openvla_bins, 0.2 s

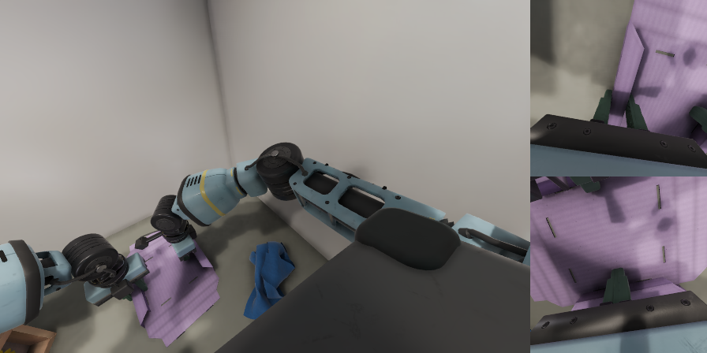R -258 258 575, -8 79 61, -67 -49 55, 0. L -361 323 497, -2 76 65, 74 -43 53, 24. Base. Camera 583, 0 -76 -65

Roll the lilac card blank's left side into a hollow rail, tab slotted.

128 128 128 128 128 128 0 128 128 128 128 128 128 126 128 128 128
